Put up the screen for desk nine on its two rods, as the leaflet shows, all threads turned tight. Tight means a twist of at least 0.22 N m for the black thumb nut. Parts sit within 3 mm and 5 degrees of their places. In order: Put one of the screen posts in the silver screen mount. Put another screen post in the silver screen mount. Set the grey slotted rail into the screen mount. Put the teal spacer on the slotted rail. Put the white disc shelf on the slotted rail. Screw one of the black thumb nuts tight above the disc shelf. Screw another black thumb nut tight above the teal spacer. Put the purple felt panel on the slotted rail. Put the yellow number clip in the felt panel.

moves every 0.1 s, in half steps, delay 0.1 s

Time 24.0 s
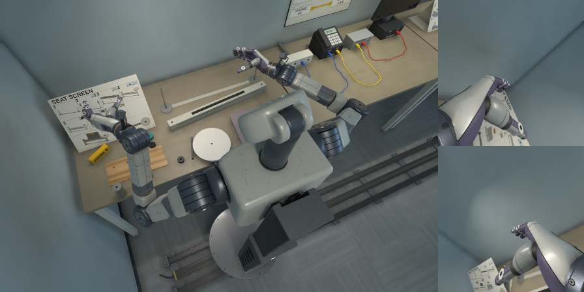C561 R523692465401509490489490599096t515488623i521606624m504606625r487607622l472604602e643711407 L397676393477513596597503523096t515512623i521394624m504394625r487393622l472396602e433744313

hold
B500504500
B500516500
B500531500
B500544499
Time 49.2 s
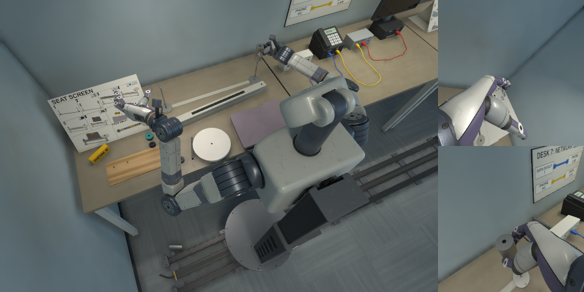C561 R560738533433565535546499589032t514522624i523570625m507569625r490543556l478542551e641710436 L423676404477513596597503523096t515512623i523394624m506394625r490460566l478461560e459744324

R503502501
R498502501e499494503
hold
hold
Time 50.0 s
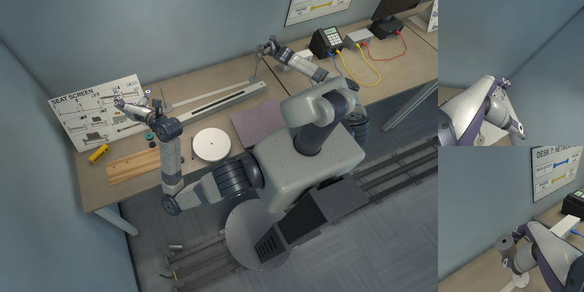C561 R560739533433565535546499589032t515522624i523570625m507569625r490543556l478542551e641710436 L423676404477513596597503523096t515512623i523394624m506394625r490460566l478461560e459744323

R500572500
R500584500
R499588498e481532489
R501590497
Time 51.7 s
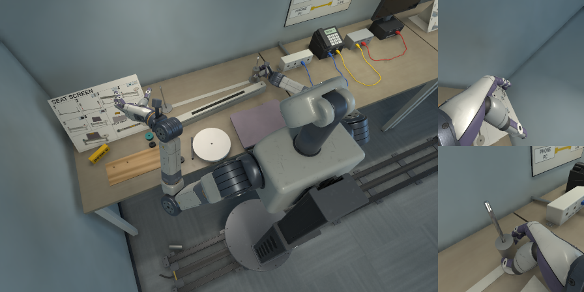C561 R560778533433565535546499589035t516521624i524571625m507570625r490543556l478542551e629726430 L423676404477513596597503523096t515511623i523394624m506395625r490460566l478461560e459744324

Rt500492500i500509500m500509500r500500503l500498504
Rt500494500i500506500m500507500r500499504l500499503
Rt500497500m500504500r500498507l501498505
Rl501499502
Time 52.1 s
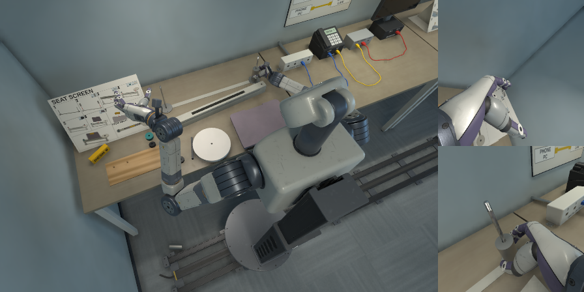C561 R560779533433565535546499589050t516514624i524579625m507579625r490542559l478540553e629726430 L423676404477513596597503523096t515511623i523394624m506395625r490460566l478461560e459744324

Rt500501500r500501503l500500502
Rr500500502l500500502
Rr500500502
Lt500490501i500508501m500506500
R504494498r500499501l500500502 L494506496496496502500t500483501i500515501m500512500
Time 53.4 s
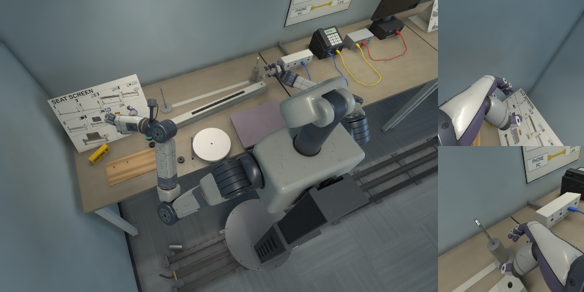C561 R573768523426560531539501592060t515510624i524584625m507584625r490540566l479540559e652721425 L406692394450539577586523545054t515485624i524416626m506415625r490460566l479461559e457742313

R581486410505468529500 L450572462460474513500l500500501e498492459
R577490407504476527500 L471574458460484513500l501500500e506496444
R571494403502484523500 L492578455460492513500e514494429
R557496412502496517500 L510572457466502512500e522492421
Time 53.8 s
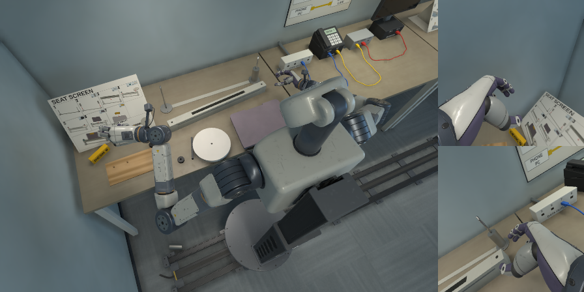C561 R589764504411543516520504598060t515509624i524584625m507584625r490540566l479540559e673715411 L395708385433553552574545550053t515487624i524418626m506419625r490460566l479461560e457741303

R546502425501506511500 L522564463469508510500e525488419
R540504432499512507500 L528560466470512508500e525484423
R539506425498518505500 L534566464469514509500e528478420
R540508416497524504500 L538572459467516509500e532472415
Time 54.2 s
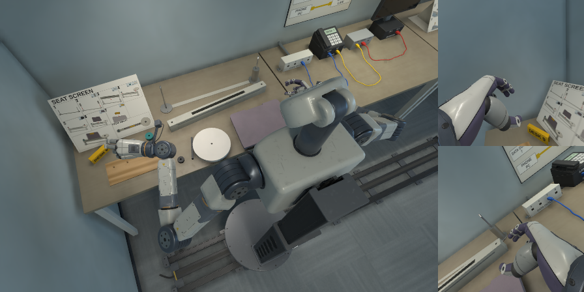C561 R599763487408535519522505597060t515509624i524584625m507584625r490540566l479540559e682719391 L399723376431559541572561533054t515488624i524418626m506419625r490460566l479461560e462738286

R544508408497530499500 L542574453465516510500e532464415
R550512400496534497500 L546584449461518512500e533456417
R554518396493536495500 L550594447455522513500e531450423
R557524397487536486500 L551598444453522514500e529448431
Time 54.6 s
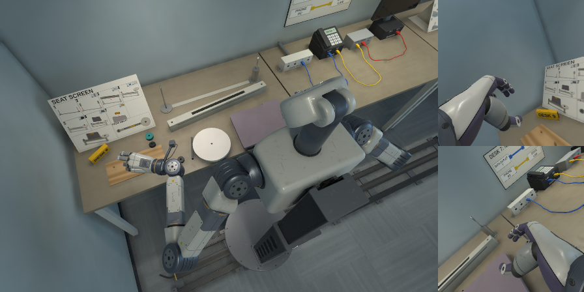C561 R609765468414536537542507591060t515509624i524584625m507584625r490540566l479540559e680729359 L408739366430563534569572506054t515488624i524418626m506419625r490460566l479461560e469730268

R559530402483534479500 L551598444455524513500e521450443
R560538413478530473500 L546598444456524510500e512452456
R559546420474526468500 L538594446455524508500e502454468
R560550422471526463500 L532594447456528506500e492452475
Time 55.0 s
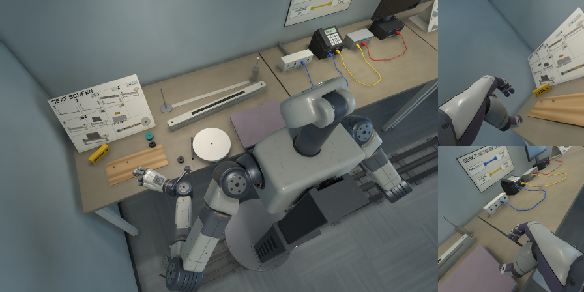C561 R623771448432553551564509576060t515509624i524584625m507584625r490540566l479540559e671730330 L419760353429566524560574470054t515488624i524418626m506419625r490460566l479461560e474720256

R558550427471526463500 L526590448457528503500e481454485
R552546433473524467500 L519588448455530504500e472458493
R545542441475520472500 L518588449454532502500e470464501
R534534455481514478500 L516588450454530502500e470472506
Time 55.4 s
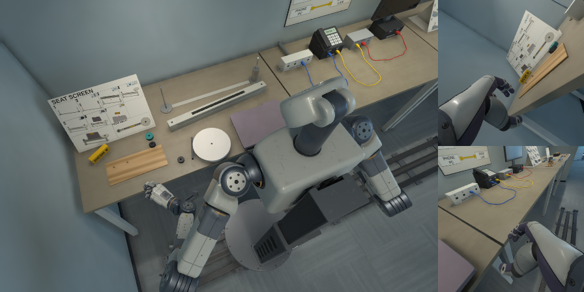C561 R637782432459578548579504561060t515509624i524584625m507584625r490540566l479540559e663728316 L425780341431570516546560435054t515488624i524418626m506419625r490460566l479461560e470710252

R525524470486510485500 L518588449454530502500
R513514485493506490500 L517588447453532500500
L518586449453532500500
L516586450454532502500
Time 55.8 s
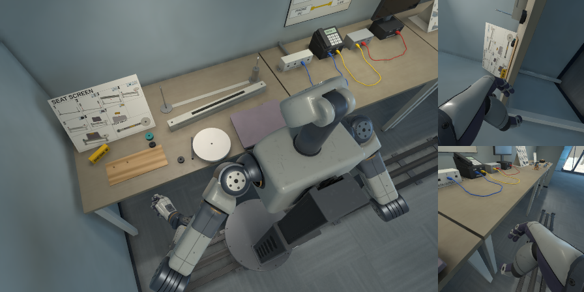C561 R644788425473587542584500554060t515509624i524584625m507584625r490540566l479540559e659728313 L429800330432573507527534410054t515488624i524418626m506419625r490460566l479461560e465706254

L518586449456530501500
L518580454461526501500
L516570459465524501500
L511556468473520500500
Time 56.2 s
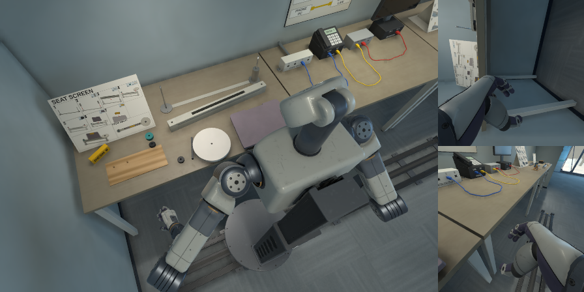C561 R644788425473587542584500554060t515509624i524584625m507584625r490540566l479540559e659728313 L432818319432573499505503400054t515488624i524418626m506419625r490460566l479461560e463709257

L507538479481512498500
L504518489490506498500
hold
hold
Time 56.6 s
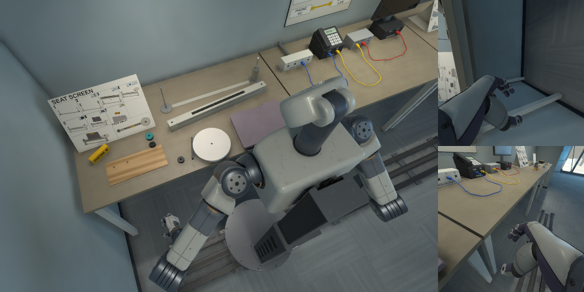C561 R643788425473587542584500554060t515509624i524584625m507584625r490540566l479540559e659728313 L434827314432573495494488401054t515488624i524418626m506419625r490460566l479461560e463712258

L500500500
hold
Le495500503
R500504500 L500504500
R500510500e505508502 L500510500e496510502
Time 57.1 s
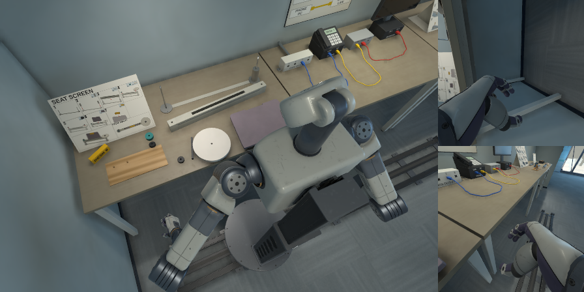C561 R643788425473587542584500554060t515509624i524584625m507584625r490540566l479540559e659728313 L434827314432573495494488401054t515488624i524418626m506419625r490460566l479461560e462712258

R500516500e505514502 L500516500e500518500
R502522499e503522501 L501522502e500524500
R500528500e500530500 L500528500e500530500
R500536500e500538500 L500536500e498536501
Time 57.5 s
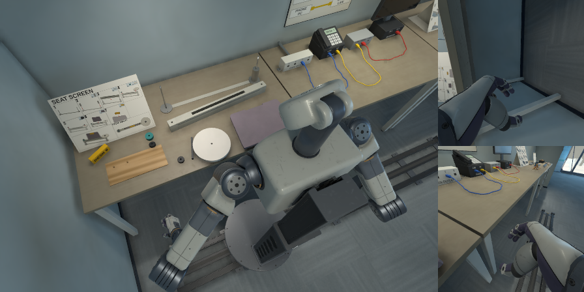C561 R644791425473587542584500554060t515509624i524584625m507584625r490540566l479540559e659731313 L434830314432573495494488401054t515488624i524418626m506419625r490460566l479461560e462715259

R500540500e500542500 L500542500e500542500
R500546500e497544499 L500546500e503548501
R500552500e496546500 L500552500e505552502
R500550500e496546500 L500550500e504550503
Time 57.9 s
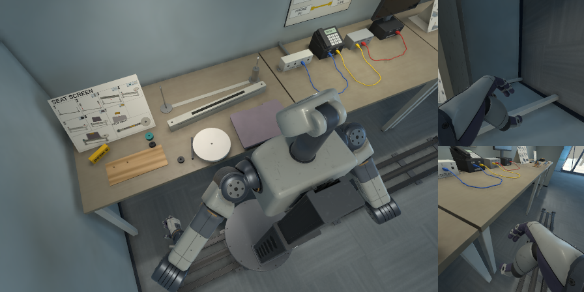C561 R644800425473587542584500554060t515509624i524584625m507584625r490540566l479540559e659740313 L434839314432573495494488401054t515488624i524418626m506419625r490460566l479461560e462724259

R500546500e498544501 L500544500e501546502
R500542500e500540500 L500540500e500540500
R500540500e500540500 L500540500e500542500
R500540500e500540500 L500542500e500542500
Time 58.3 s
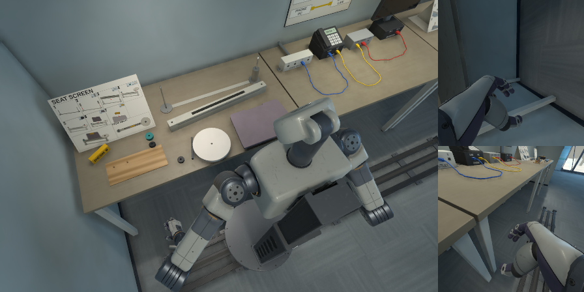C561 R644810425473587542584500554060t515509624i524584625m507584625r490540566l479540559e658750313 L434849314432573495494488401054t515488624i524418626m506419625r490460566l479461560e463734259

R500538500e502540499 L500538500e498540501
R500542500e502540499 L500540500e500540500
R502540499e500540500 L498540501e500540500
R500538500e502540499 L500538500e498540501
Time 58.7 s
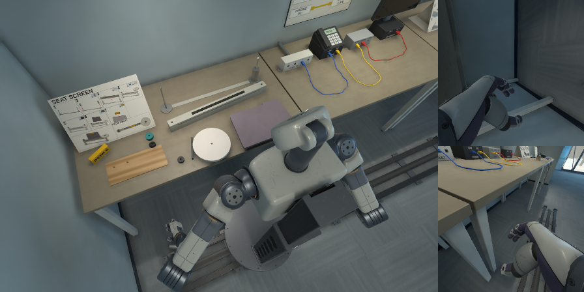C561 R644819425473587542584500554060t515509624i524584625m507584625r490540566l479540559e659758313 L434858314432573495494488401054t515488624i524418626m506419625r490460566l479461560e463743259

R500540500e500542500 L500540500e500542500
R500542500e500542500 L499542498e500542500
R500544500e500542500 L500544500e501544502
R500542500e500542500 L500542500e500542500
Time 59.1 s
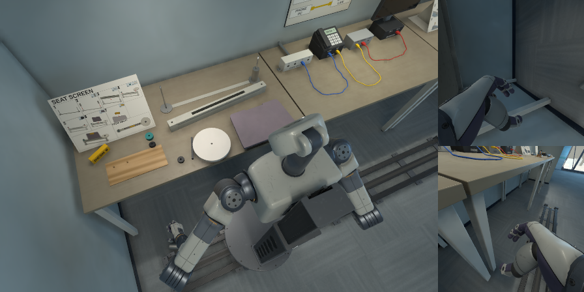C561 R644828425473587542584500554060t515509624i524584625m507584625r490540566l479540560e659767313 L434867314432573495494488401054t515488624i524418626m506419625r490460566l479461560e463752259

R500542500e500542500 L500540500e500542500
R500540500e500540500 L500540500e498540501
R500540500e500540500 L500540500e500540500
R500540500e500540500 L500540500e500540500
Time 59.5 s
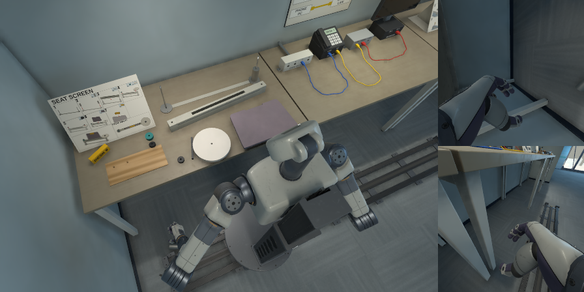C561 R644837425473587542584500554060t515509624i524584625m507584625r490540566l479540559e658776313 L434876314432573495494488401054t515488624i524418626m506419625r490460566l479461560e463761259

R500538500e500540500 L500540500e500540500
R500540500e502540499 L500540500e500540500
R500538500e502540499 L500538500e500538500
R500542500e500542500 L500542500e500542500
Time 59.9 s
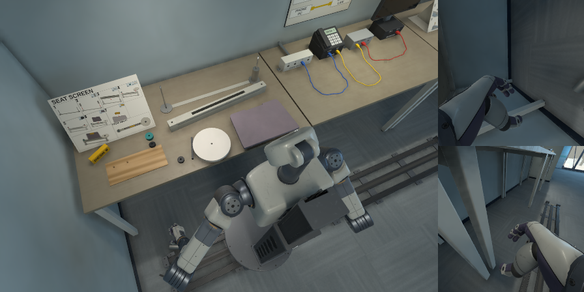C561 R644845425473587542584500554060t515509624i524584625m507584625r490540566l479540559e659785313 L434884314432573495494488401054t515488624i524418626m506419625r490460566l479461560e463770259

R500542500e500542500 L500542500e500542500
R500544500e500542500 L500542500e500542500
R500540500e500540500 L500540500e498540501
R500540500e500540500 L500540500e500542500
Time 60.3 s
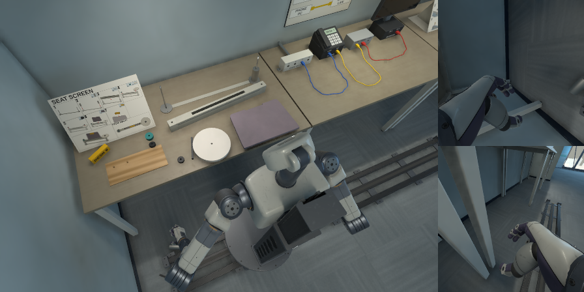C561 R644855425473587542584500554060t515509624i524584625m507584625r490540566l479540559e659794313 L434893314432573495494488401054t515488624i524418626m506419625r490460566l479461560e463779259

R500538500e502540499 L500538500e500540500
R500540500e502540499 L500540500e500540500
R500540500e500540500 L500540500e500540500
R500540500e500540500 L500540500e500540500
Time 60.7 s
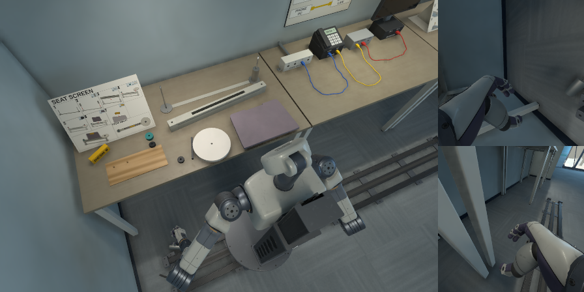C561 R644863425473587542584500554060t515509624i524584625m507584625r490540566l479540559e659803313 L434902314432573495494488401054t515488624i524418626m506419625r490460566l479461560e463787259

R500542500e500542500 L500542500e500542500
R500542500e500542500 L500542500e500542500
R500542500e500542500 L500542500e500544500
R500540500e500540500 L500540500e500542500
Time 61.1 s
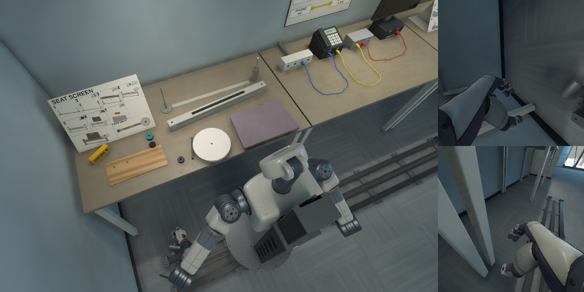C561 R644872425473587542584500554060t515509624i524584625m507584625r490540566l479540559e659812313 L434911314432573495494488401054t515488624i524418626m506419625r490460566l479461560e463796259

R500540500e500540500 L500540500e498540501
R500540500e500540500 L500540500e500540500
R500538500e502540499 L500538500e498538501
R500534500e504538498 L500534500e496534500
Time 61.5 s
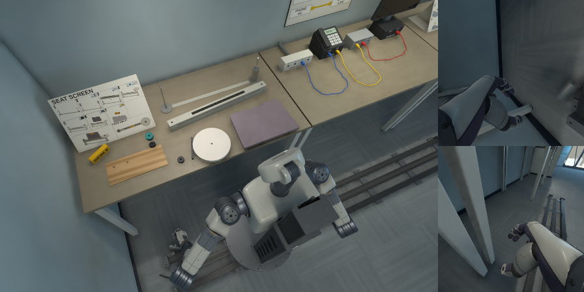C561 R644881425473587542584500554060t515509624i524584625m507584625r490540566l479540559e659820313 L434920314432573495494488401054t515488624i524418626m506419625r490460566l479461560e463805259

R500528500e506534499 L500526500e495528498
R500520500e504524500 L500520500e497522499
R500512500e500514500 L502514499e500514500
Re499506498 Le501508502
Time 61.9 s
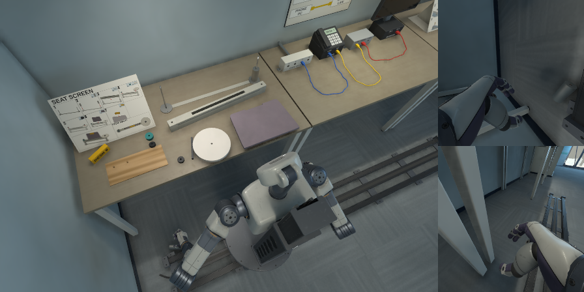C561 R644887425473587542584500554060t515509624i524584625m507584625r490540566l479540559e660827313 L434926314432573495494488401054t515488624i524418626m506419625r490460566l479461560e462811259

hold
R500502500
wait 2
L500502500
R500506500 L500506500
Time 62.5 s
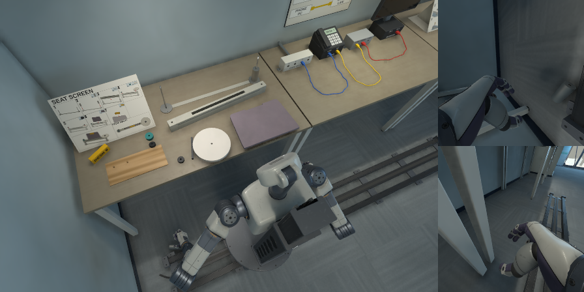C561 R644888425473587542584500554060t515509624i524584625m507584625r490540566l479540559e659828313 L434926314432573495494488401054t515488624i524418626m506419625r490460566l479461560e462812259

R500518500e500516500 L500518500e500518500
R500532500e502534499 L500532500e500534500
R500544500e500544500 L500546500e502546499
R500554500e496548500 L500554500e505554502
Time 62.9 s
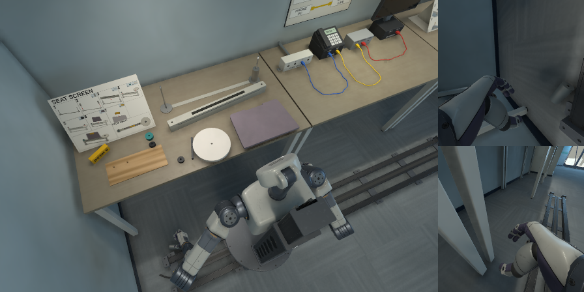C561 R644892425473587542584500554060t515509624i524584625m507584625r490540566l479540559e659832313 L434930314432573495494488401054t515488624i524418626m506419625r490460566l479461560e462816259

R500552500e496546500 L500552500e505552502
R500544500e498542501 L500544500e501544502
R500540500e500540500 L498538501e500540500
R500540500e500540500 L500540500e500540500
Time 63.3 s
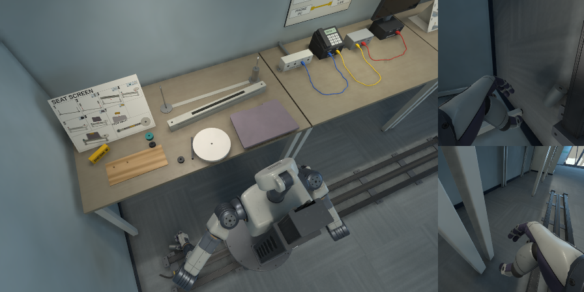C561 R644902425473587542584500554060t515509624i524584625m507584625r490540566l479540559e659841313 L434941314432573495494488401054t515488624i524418626m506419625r490460566l479461560e463826259

R500538500e502540499 L500538500e498538501
R500540500e500540500 L499540498e498540501
R502540499e500540500 L499540498e500540500
R500538500e502540499 L500538500e500538500
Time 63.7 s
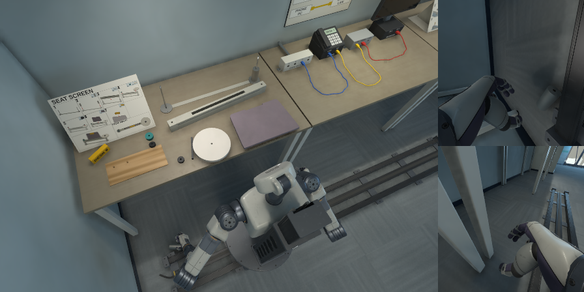C561 R644911425473587542584500554060t515509624i524584625m507584625r490540566l479540559e659850313 L434950314432573495494488401054t515488624i524418626m506419625r490460566l479461560e463835259

R500530500e506536499 L500530500e495532498
R500516500e506522499 L500514500e495516498
Re502508499 Le497504499
hold
